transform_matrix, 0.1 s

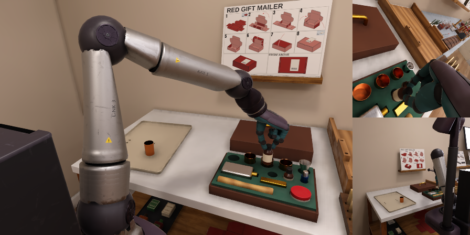R 474 -288 147, 0 1 -100, 48 -88 -1, 5, tips 15 32 124, 16 60 126, 7 45 63, -10 43 56, -22 42 51. Base. Camera -203 -313 521, 82 42 -39, 42 -90 -7
matrix: 0.876 0.482 -0.004 0.474 0.482 -0.876 0.007 -0.288 0.000 -0.008 -1.000 0.147; gripper: 0.005; thumb: 0.015 0.032 0.124; index: 0.016 0.060 0.126; middle: 0.007 0.045 0.063; ring: -0.010 0.043 0.056; little: -0.022 0.042 0.051
base: 0.000 0.000 0.000

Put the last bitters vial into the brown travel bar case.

matrix: 0.877 0.481 0.003 0.476 0.481 -0.877 0.003 -0.308 0.004 -0.001 -1.000 0.124; gripper: 0.000; thumb: 0.016 0.044 0.121; index: 0.018 0.048 0.122; ring: -0.011 0.043 0.055; little: -0.021 0.041 0.051
